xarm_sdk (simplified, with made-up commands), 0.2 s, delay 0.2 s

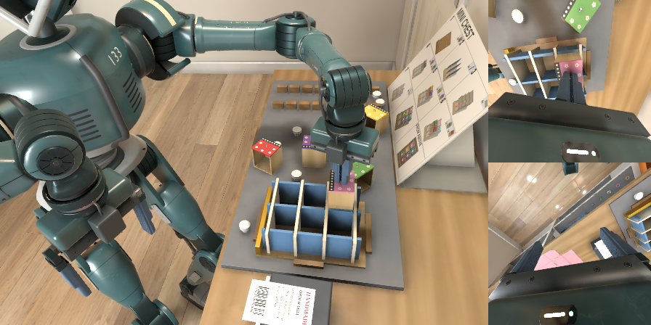R 373 -195 257, 0 0 -100, 0 100 0, 110. L 532 203 150, 1 3 -100, 100 9 1, 3. Base. Camera 749 -303 706, -50 54 -68, 79 60 -11
right.set_servo_cartesian([373.2, -195.2, 257.3, 180.0, 0.0, 180.0])
right.set_gripper_position(850)
left.set_servo_cartesian([531.5, 202.6, 149.6, 179.2, -1.8, 95.0])
left.set_gripper_position(25)
base.move(0.0, 0.0, 0.0)

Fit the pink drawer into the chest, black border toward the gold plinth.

left.set_servo_cartesian([532.8, 204.4, 105.8, 180.1, -0.1, 95.0])
left.set_gripper_position(0)
base.move(-0.1, 0.1, 0.0)
